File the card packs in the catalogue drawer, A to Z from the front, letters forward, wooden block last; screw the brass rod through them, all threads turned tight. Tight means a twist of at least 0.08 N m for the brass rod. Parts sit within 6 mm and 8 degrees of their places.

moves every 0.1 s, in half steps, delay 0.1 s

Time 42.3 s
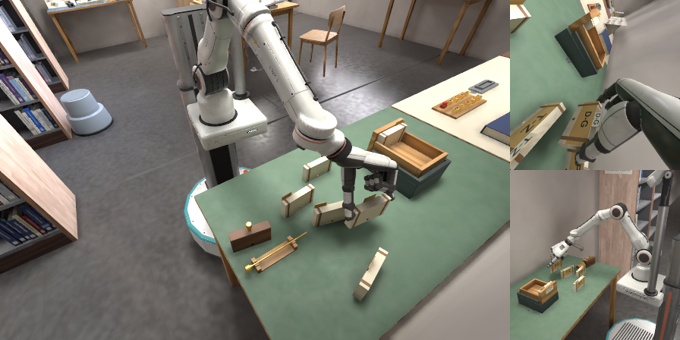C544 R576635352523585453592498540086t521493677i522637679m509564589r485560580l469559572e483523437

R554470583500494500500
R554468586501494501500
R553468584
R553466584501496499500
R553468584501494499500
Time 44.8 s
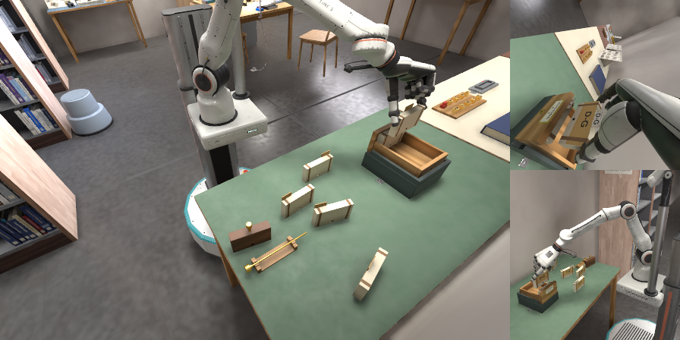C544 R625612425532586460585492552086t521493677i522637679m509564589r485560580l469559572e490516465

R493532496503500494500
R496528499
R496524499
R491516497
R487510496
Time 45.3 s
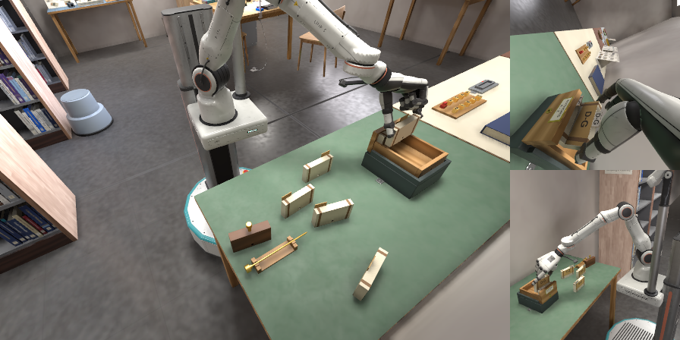C544 R624621423536585462585487551086t521493677i522636679m509564589r485560580l469559572e493517463

R493510499
R497516503499502501500
R502524507496502507500
R502524510495500509500
R502526513495500509500
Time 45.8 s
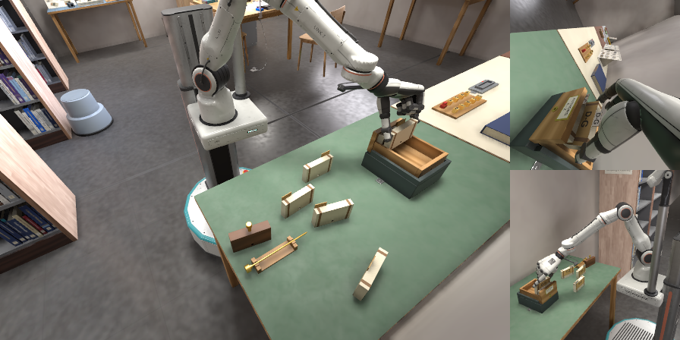C544 R624626424534585461585489551086t521494678i522637679m509564589r485560580l469559572e494518463

R499524516493500507500
R499518510493500504500
R497512506
R499510504
R497506503
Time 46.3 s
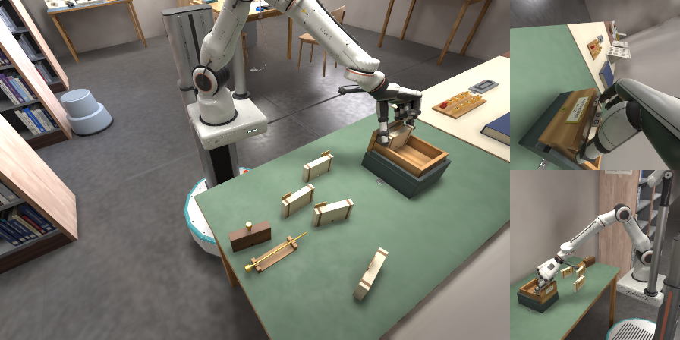C544 R624633426529585457586496551086t521493678i522637679m509564589r485560580l469559572e498520464

hold
R497498503499500499500
hold
hold
Rt501510502i501489502r500501499
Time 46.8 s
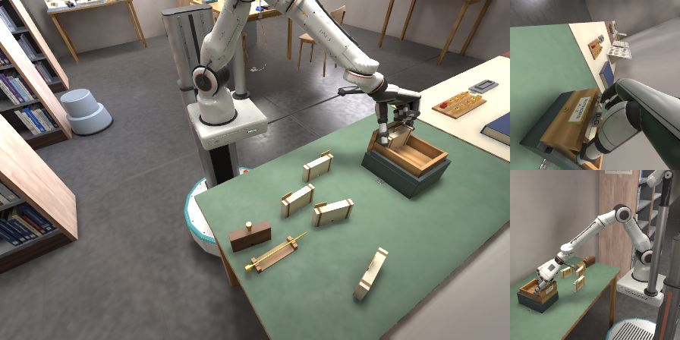C544 R624633426530585456586497551086t520493677i521637679m509564589r485560580l469559572e498520464

Rt500504501i500496501
Rt500499500i500501500r500499500
R496500502i500501500r500499500
Rt501500500i500501500
Rt501500500i501501500
Rt501499500i501501500
hold
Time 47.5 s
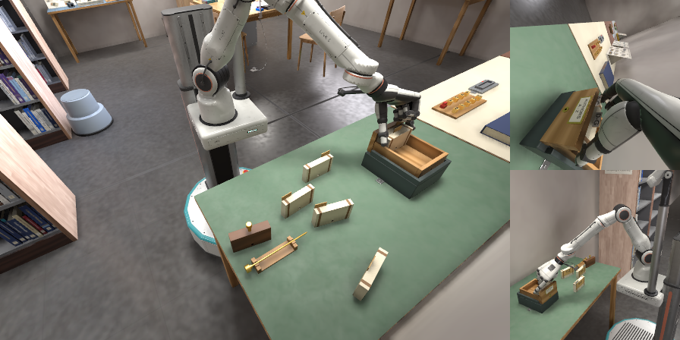C544 R624634426530585456586496551092t519490677i521641678m509564589r486560580l469559572e498520464

hold
R499498501
Rl499500500
hold
R497498500i501499500
hold
Ri501499500
hold
Ri501499500
Rt501501500i501497501l501500500
Ri501495501
Ri500494502
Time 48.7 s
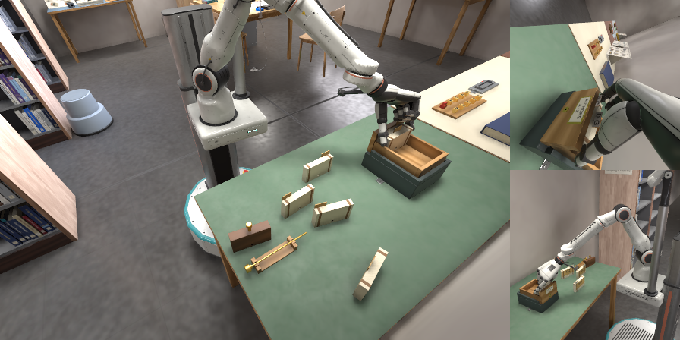C544 R624634426530585456586496551091t520489676i522639678m509564589r486560580l468559572e498520464

Ri500493502
Rt499500500i500492502l501500500
Ri500491501
Ri500492501
Ri501493501
Rl500500501
Ri501493502l499500500
Rt500502500i501492502
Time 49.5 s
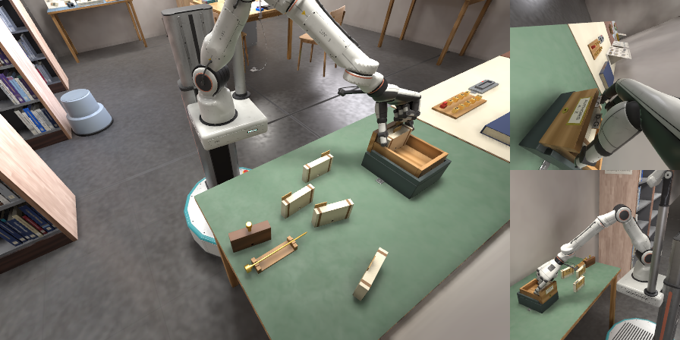C544 R624634426530585456586496551090t519488676i522634680m509564589r486560580l468559572e498520464

Rt500503500i501491502
hold
Rl501500500
Rt500506501l502500500
Ri500493501l501500500
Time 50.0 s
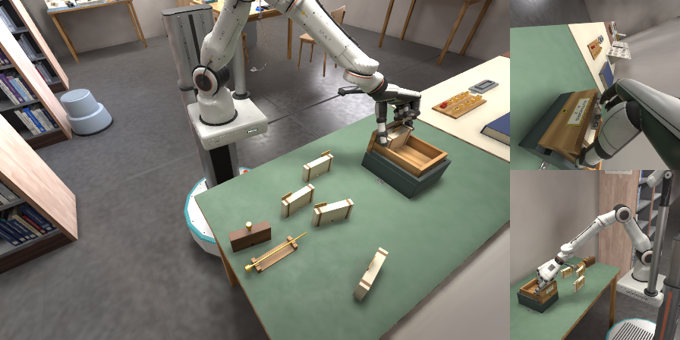C544 R624633426530585456586496551089t520488675i522633680m509564589r486560580l468559572e498520464

R496500499499500501500l501500500
Ri500494501
R496500499t501505502
hold
hold
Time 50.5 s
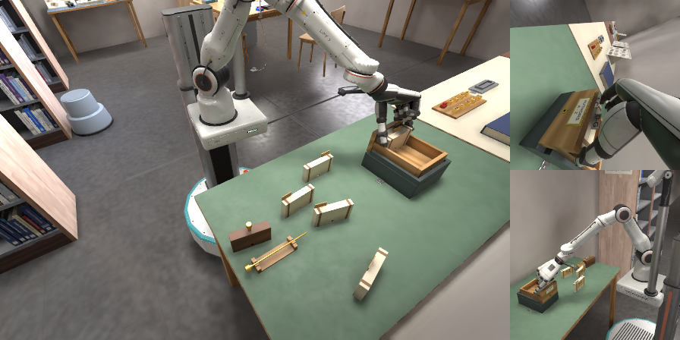C544 R624633426530585456586496551088t520490676i521634680m509564589r486560580l468559572e498520464

Ri501494501
Rt501505501
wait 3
Rt500504501r500501500l499500500
Ri500493501l499500500
hold
hold
Rl501500500
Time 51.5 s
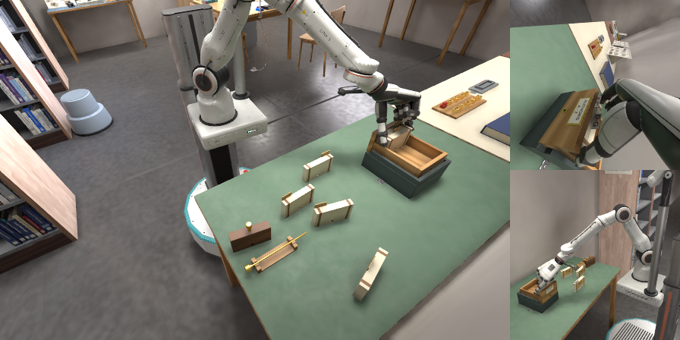C544 R624633426529585456586497551088t520489676i521633680m509564589r486561580l467559572e498520464

Ri501493502l502500500
hold
Ri501491502l501500500
Rt501505501i501491501
Ri501493501
Ri501495501
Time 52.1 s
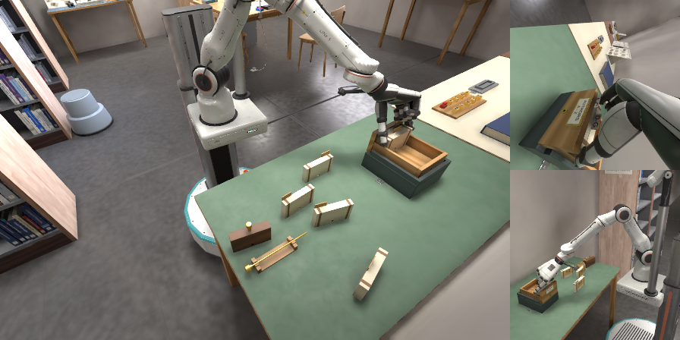C544 R624633426530585456586496551089t520489676i522634680m509564589r486561580l468559572e498520464

Ri500496501
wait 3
Ri500495501
Ri501496501
hold
Rt500504501
Ri501496501
hold
Ri501497500
hold
Ri500498500l499500500
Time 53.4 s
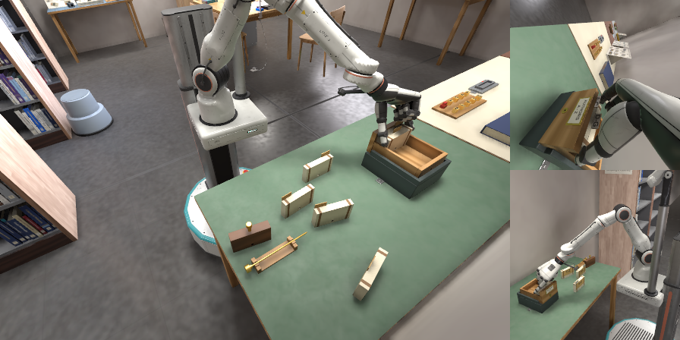C544 R624633426530585456586496551088t520491676i522636680m509564589r486561580l468559572e498520464

hold
Ri500497501
Ri500495501
hold
Ri501494501
Ri501494501l501500500
hold
Ri500494501
Ri500493501
Rl501500500
Ri501492502
Ri501492502
Ri501491502
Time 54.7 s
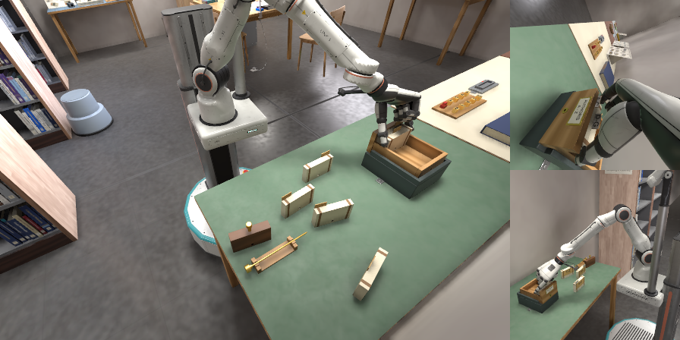C544 R624633426530585456586497551087t520490676i522634680m509564589r486561580l468559572e498520464

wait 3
Ri501492501
Rt500507501i501490501
Rt500503500i500498500m500499502r500499502l501499502
Rt501501500i500501500m500499508r500500505l501498505
Rt501500500i500502500m500499508r500498505
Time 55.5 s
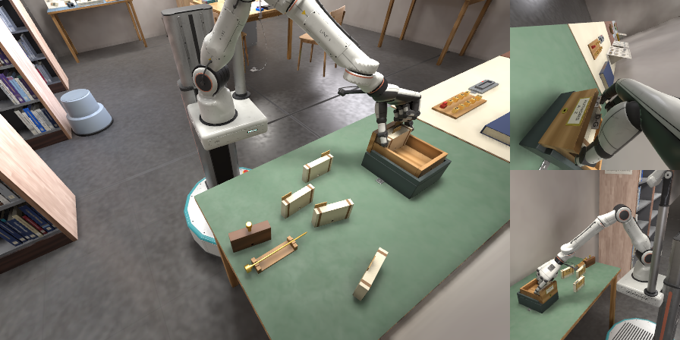C544 R624633426530585456586496551087t520490676i522633680m509564590r486560580l468559573e498520464

Rt502500500i500502499m500500509r500495506l501498508
Rt502500500i500502499m500499508r500497506
Rt502500500i500503499m500499507r500498505l501499506
Rt501499500i500505499r500500503
Rt500496500i500509498r500500503
